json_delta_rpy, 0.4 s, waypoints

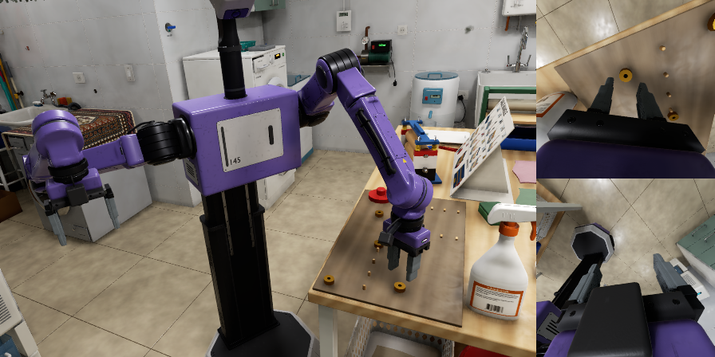R 259 -461 269, 0 0 -100, 0 -100 0, 94. L 554 155 70, -1 0 -100, -100 -6 1, 42. Base. Camera 1044 -433 661, -81 42 -42, 49 87 -9

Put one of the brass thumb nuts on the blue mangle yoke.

{"right": {"position": {"x": -0.4, "y": 0.6, "z": 0.3}}, "left": {"position": {"x": 0.9, "y": -6.2, "z": -47.8}, "rotation": {"roll": 0.0, "pitch": -0.4, "yaw": 0.8}}}
